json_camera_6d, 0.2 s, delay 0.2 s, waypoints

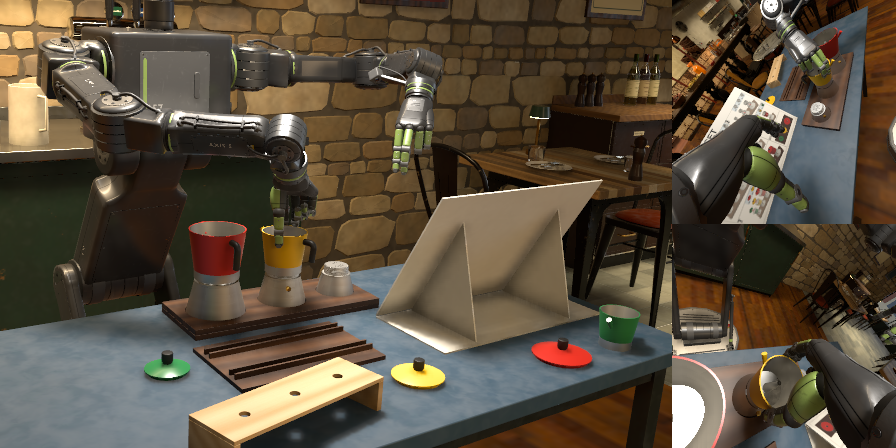R -96 19 1550, -6 97 25, 14 -24 96, 78, tips 15 2 124, 24 95 125, 6 95 125, -10 40 66, -21 39 59. L 142 -129 1750, -6 96 26, 20 -24 95, 96, tips 16 11 123, 23 -105 124, 6 -105 126, -10 -40 66, -22 -39 60. Base. Camera 567, 6 -96 -26
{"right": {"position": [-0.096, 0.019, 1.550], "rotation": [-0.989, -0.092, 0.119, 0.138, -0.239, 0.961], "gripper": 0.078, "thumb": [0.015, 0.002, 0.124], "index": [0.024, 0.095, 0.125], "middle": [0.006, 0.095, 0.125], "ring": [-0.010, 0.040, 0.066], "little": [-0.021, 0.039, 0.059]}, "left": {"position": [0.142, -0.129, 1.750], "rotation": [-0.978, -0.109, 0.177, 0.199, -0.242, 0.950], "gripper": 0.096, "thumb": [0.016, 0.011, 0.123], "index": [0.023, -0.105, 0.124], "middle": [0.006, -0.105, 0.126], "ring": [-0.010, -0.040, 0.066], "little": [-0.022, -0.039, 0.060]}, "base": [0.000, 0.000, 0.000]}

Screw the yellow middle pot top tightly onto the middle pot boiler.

{"right": {"position": [-0.096, 0.022, 1.551], "rotation": [-0.865, -0.174, 0.470, 0.498, -0.189, 0.847], "gripper": 0.061, "thumb": [0.017, 0.036, 0.121], "index": [0.023, 0.080, 0.127], "middle": [0.006, 0.080, 0.124], "ring": [-0.010, 0.040, 0.062], "little": [-0.021, 0.039, 0.056]}, "left": {"position": [0.143, -0.129, 1.751], "rotation": [-0.976, -0.111, 0.185, 0.207, -0.239, 0.949], "gripper": 0.096, "thumb": [0.015, 0.012, 0.124], "index": [0.024, -0.106, 0.124], "middle": [0.006, -0.105, 0.126], "ring": [-0.010, -0.040, 0.066], "little": [-0.021, -0.039, 0.059]}, "base": [0.000, 0.000, 0.000]}
